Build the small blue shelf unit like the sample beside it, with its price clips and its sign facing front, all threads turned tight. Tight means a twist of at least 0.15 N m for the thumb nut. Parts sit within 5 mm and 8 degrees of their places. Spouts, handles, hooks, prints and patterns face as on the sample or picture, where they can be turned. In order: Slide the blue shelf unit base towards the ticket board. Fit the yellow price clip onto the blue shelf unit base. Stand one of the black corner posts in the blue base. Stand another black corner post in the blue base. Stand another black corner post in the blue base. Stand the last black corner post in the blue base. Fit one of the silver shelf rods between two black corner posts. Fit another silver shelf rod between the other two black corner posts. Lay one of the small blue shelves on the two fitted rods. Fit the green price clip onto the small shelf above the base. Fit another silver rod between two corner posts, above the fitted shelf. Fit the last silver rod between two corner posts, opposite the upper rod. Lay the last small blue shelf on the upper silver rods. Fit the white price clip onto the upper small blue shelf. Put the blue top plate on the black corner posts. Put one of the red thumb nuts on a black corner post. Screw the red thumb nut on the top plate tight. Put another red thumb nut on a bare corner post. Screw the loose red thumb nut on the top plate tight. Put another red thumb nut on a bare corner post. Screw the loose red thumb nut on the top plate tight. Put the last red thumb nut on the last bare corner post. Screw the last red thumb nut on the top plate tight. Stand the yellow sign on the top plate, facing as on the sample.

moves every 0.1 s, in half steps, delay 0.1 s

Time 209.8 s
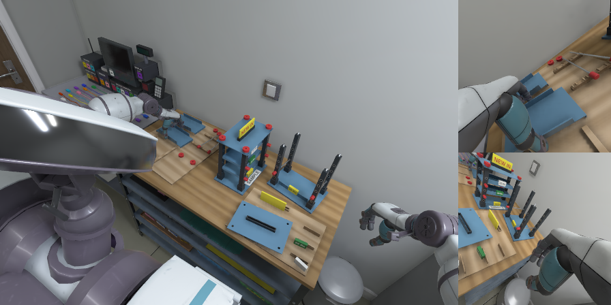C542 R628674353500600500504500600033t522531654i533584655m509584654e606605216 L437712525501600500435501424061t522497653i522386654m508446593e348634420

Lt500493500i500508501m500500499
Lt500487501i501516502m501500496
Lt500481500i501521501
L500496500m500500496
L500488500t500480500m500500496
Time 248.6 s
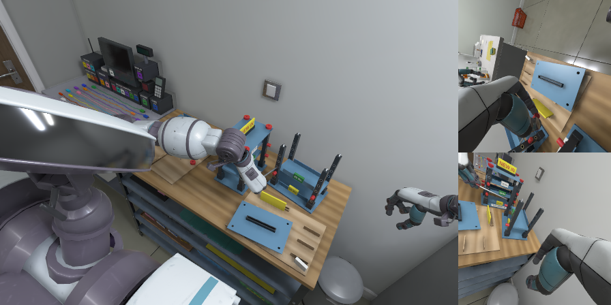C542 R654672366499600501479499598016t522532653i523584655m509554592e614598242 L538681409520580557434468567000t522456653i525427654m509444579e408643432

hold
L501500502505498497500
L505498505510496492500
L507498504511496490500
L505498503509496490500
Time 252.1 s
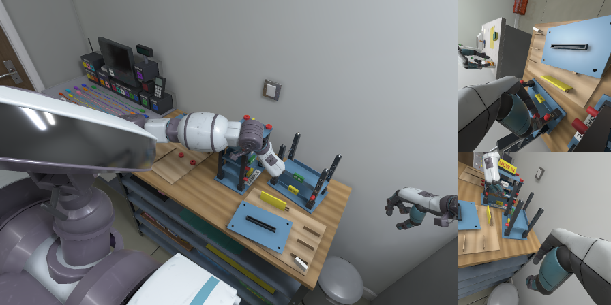C542 R654672366499600501479499598016t522532653i523584655m509554592e614598242 L559680432523573565429467562000t523456653i525427654m509444579e421641431

L500500498500498500500
hold
L500500500
hold
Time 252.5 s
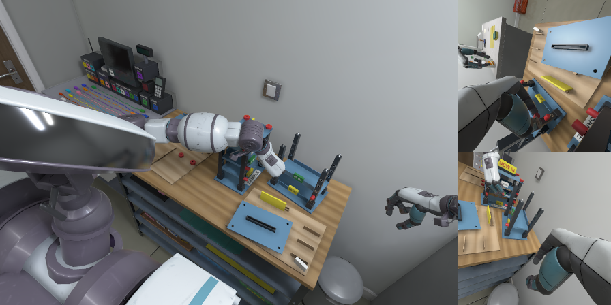C542 R654672366499600501479499598016t522532653i523584655m509554592e614598242 L559680431523573565429467562000t523457653i525427654m509444579e421641431

hold
hold
L497498503498508501500
L496496507495512505500
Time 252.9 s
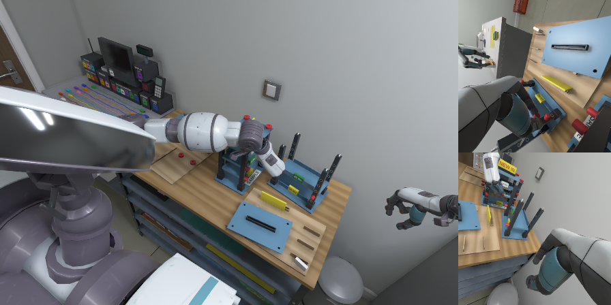C542 R654672366499600501479499598016t522532653i523584655m509554592e614598242 L559680431523573564429467562000t523457653i525427654m509444579e421641431

L496494507495510503500
L500498502498504501500
Lt502481494
hold
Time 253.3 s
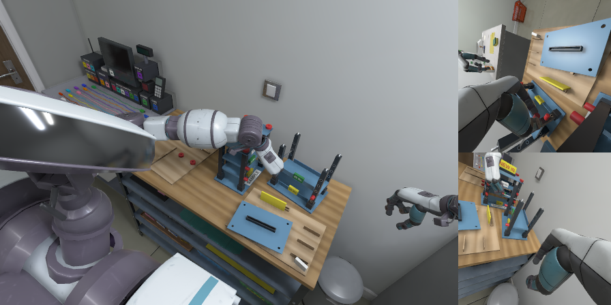C542 R654672366499600501479499598016t522532653i523584655m509554592e614598242 L558680432525575561433468567000t523457653i525427654m509444579e420640432

hold
hold
hold
L505502505502500499500
L510502511
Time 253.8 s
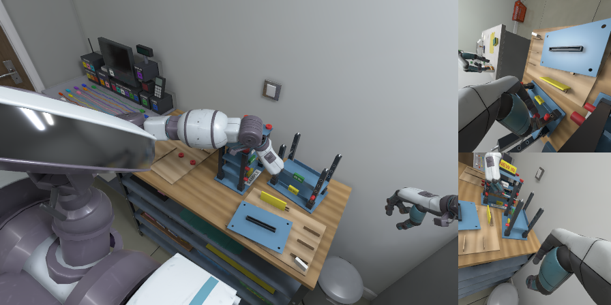C542 R654672366499600501479499598016t522532653i523584655m509554592e614598242 L558680432525575561433468567000t523456653i525427654m509444579e420640432

L513502513
L512500511500500498500
L506500508
hold
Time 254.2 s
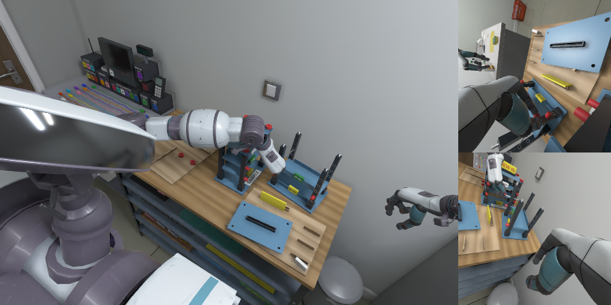C542 R654672366499600501479499598016t522532653i523584655m509554592e614598242 L561680434526574562433468567000t523457653i525428654m509444579e422640431

hold
hold
hold
hold
hold
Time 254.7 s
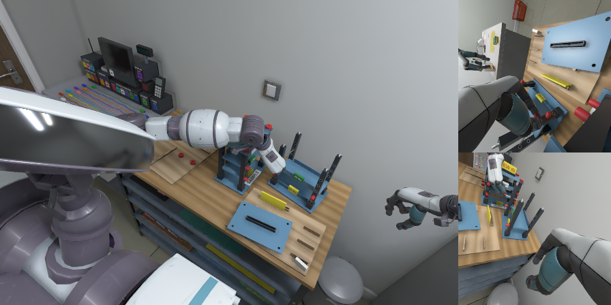C542 R654672366499600501479499598016t522532653i523584655m509554592e614598242 L561680434526574562433468567000t524457653i525428654m509444579e422640431

L498500500
L493502494502498500500
L494502492500494500500
L496500491500492500500
L498498491
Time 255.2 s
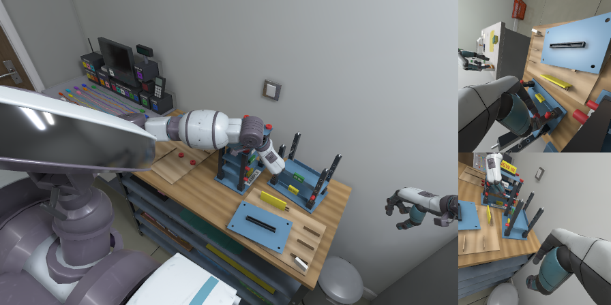C542 R654672366499600501479499598016t522532653i523584655m509554592e614598242 L560680434525574563432468565000t523457653i525428654m509444579e421641431

L499500496500498500500
hold
hold
hold
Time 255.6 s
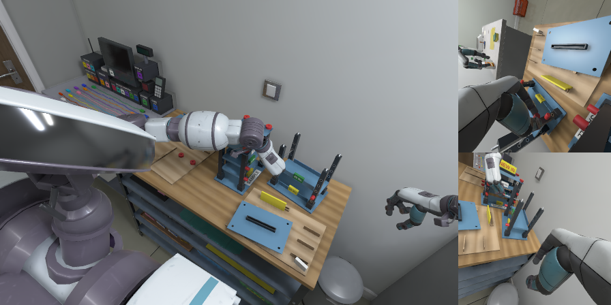C542 R654672366499600501479499598016t522532653i523584655m509554592e614598242 L559680433523574563430468564000t523457653i525428654m509444579e421641431

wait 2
L503500503
L507500506
L508500508500498500500
L508500508
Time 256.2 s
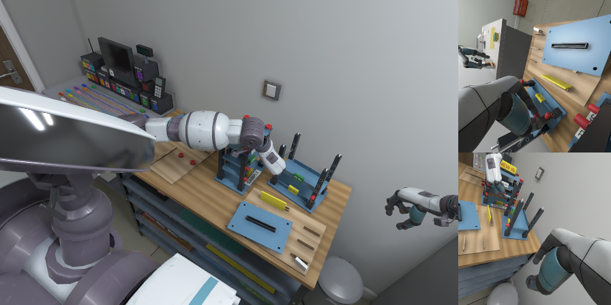C542 R654672366499600501479499598016t522532653i523584655m509554592e614598242 L560680433523574563430468564000t523457653i525428654m509444579e422641431

hold
hold
L500500500
hold
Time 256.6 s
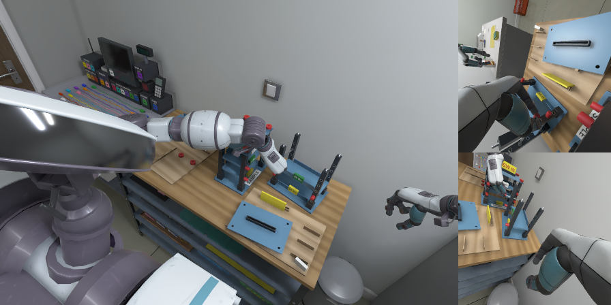C542 R654672366499600501479499598016t522532653i523584655m509554592e614598242 L561680434523574563430468563000t523457653i525428654m509444579e423641431

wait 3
L510500509
L518500519
L524500522
L522502520
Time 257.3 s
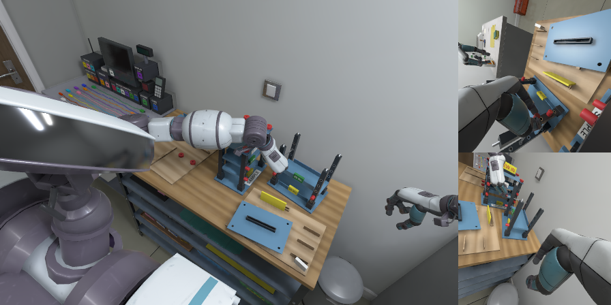C542 R654672366499600501479499598016t522532653i523584655m509554592e614598242 L563680436523574563430467563000t523457653i525428654m509444579e425640431

L513502513
hold
hold
hold
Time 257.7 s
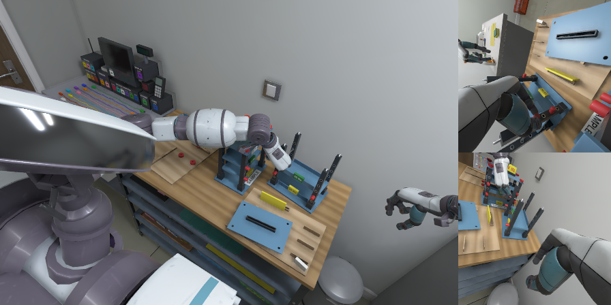C542 R654672366499600501479499598016t522532653i523584655m509554592e614598242 L566680439523574563430468563000t523457653i525428654m509444579e427640430

hold
Lt501486495i501514495
Lt500495499i500505499
Lt500501500i501500500
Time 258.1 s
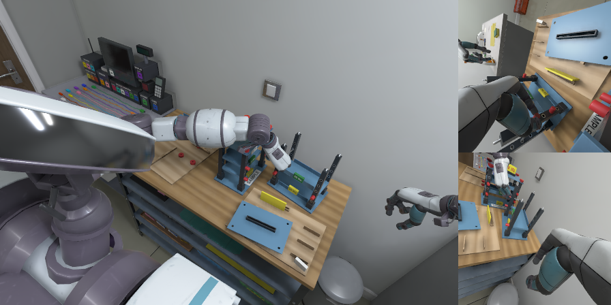C542 R654672366499600501479499598016t522532653i523584655m509554592e614598242 L566680439523574563430468563001t523457653i525428654m509444579e427640430

Li501499500
Lt501500500
Lt501500500i500499500
Lt500502500i499497500
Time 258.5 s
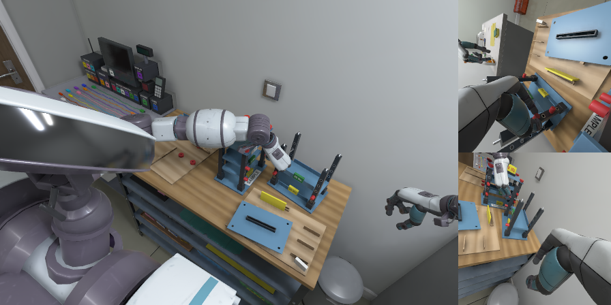C542 R654672366499600501479499598016t522532653i523584655m509554592e614598242 L566680439523574563430468563004t522459653i525426654m509444579e427640430

Lt500507499i499492500m500501504
Lt499508499i498491500m500500507
Lt499505500i498494501m500500507
Li499499501m500500508
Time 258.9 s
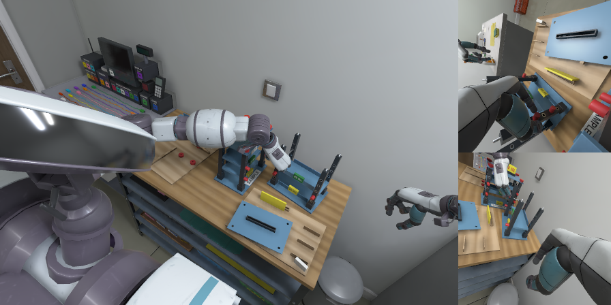C542 R654672366499600501479499598016t522532653i523584655m509554592e614598242 L566680439523574563430468563012t522464653i524419654m509445582e427640430

Lm500500504
hold
Lm500500503
hold
L497500495t500498500i500502500m500501504
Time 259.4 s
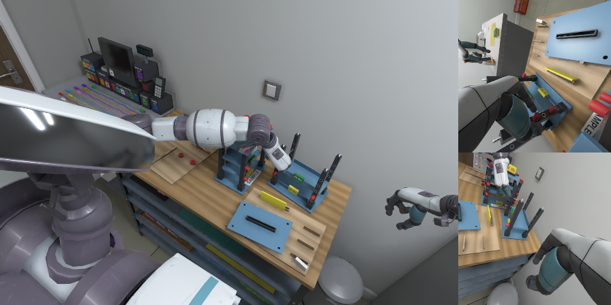C542 R654672366499600501479499598016t522532653i523584655m509554592e614598242 L566680439523574563430468563015t522466653i523418655m509445589e427640430

L480500479t500496499i500504499m500501502
L462494460t501489497i502511497m500501498e465498508
L454464458t500499500i500502500m499500500
L456428467t500494499i501506499m500500498
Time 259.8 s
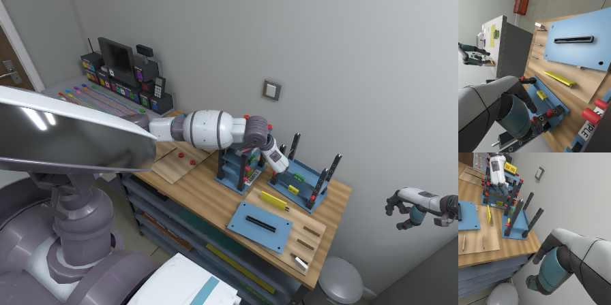C542 R654672366499600501479499598016t522532653i523584655m509554592e614598242 L562680435523574563429468563008t522462652i524422654m509446592e423640431

L466406479t500491498i501509498m500500496
L474398488t499503501i499496501m500500501
L477394492498500501500
L478390497m500500503e493440513
